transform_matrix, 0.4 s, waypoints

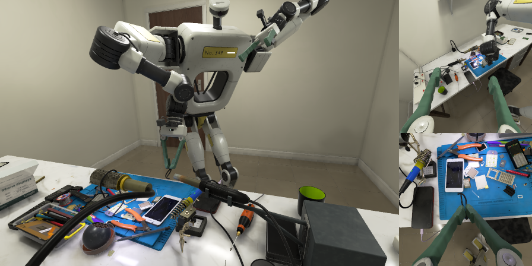R 421 -407 90, 34 -29 -90, -67 -74 -1, 1. L 417 -9 519, 33 -80 -50, -92 -16 -36, 124. Camera 1109 -611 441, -86 42 -30, 45 89 -3
right matrix: 0.661 -0.671 0.336 0.421 -0.607 -0.742 -0.287 -0.407 0.441 -0.014 -0.897 0.090; gripper: 0.001
left matrix: -0.209 -0.921 0.329 0.417 -0.576 -0.156 -0.803 -0.009 0.790 -0.357 -0.498 0.519; gripper: 0.124

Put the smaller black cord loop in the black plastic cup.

right matrix: 0.542 -0.799 0.259 0.480 -0.776 -0.594 -0.212 -0.341 0.324 -0.086 -0.942 0.149; gripper: 0.000
left matrix: -0.209 -0.921 0.328 0.417 -0.575 -0.156 -0.803 -0.008 0.791 -0.356 -0.498 0.518
